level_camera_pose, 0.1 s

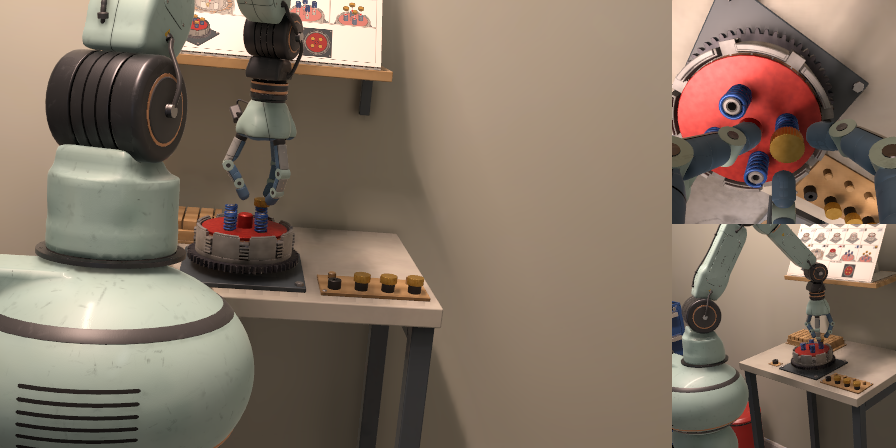R -93 305 1427, 0 100 0, 99 0 16, 37, tips 0 -27 146, 23 13 146, -23 13 147. Base. Camera 431, 2 24 97, 100 -9 0
R477576607500600500599500516037t500500500i500500500m500500500 B500500500

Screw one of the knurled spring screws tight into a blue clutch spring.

R477576607499600500579501562037
